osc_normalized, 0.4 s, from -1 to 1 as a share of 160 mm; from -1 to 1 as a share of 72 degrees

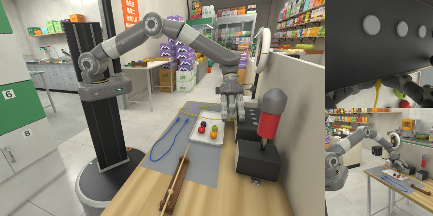R 645 437 835, 41 -35 -84, 49 -69 53, 6, tips 0 -16 157, 30 95 176, 0 13 160, -30 94 176. Camera 1008 -115 1159, -80 45 -39, 51 86 -6

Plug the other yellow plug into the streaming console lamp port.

[-0.038, -0.036, -0.022, 0.000, 0.000, 0.000, 0.81, 0.000, -0.025, 0.000, 0.000, 0.000, 0.000, 0.000, 0.019, 0.001, 0.000, 0.000, 0.000]
